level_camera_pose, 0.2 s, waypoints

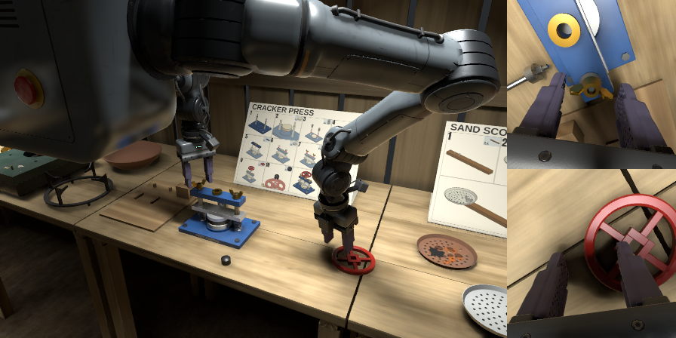R 204 557 758, 19 97 16, 66 0 -75, 50. L -163 449 911, 0 100 0, -88 0 -48, 51. Base. Camera 595, -1 42 91, 100 2 0
R551639440519597516566500425050 L459612478500600500412500452051 B500500500

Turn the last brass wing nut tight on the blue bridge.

R551639439518597516567500426050 L457611481500600499413500451051
